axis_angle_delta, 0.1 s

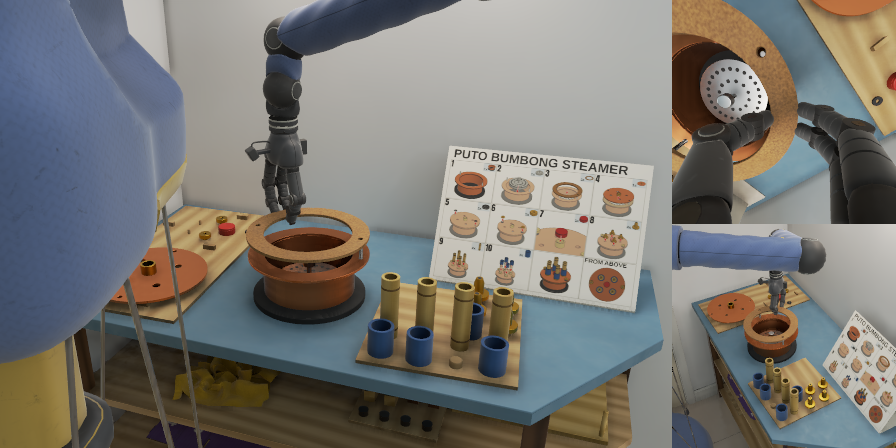R 676 -218 152, -1 0 -100, 83 56 -1, 27, tips 0 -24 176, 15 25 178, -15 25 177. Base. Camera -616 -450 696, 91 9 -40, 10 -100 0

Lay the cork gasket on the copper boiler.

position: -0.1 -0.1 -0.3; rotation: 0.02 1.00 0.00 0.8; gripper: 1.2; thumb: 0.0 1.3 -0.5; index: 0.0 -1.0 -0.3; middle: 0.0 -1.0 -0.3
base: 0.0 0.0 0.0
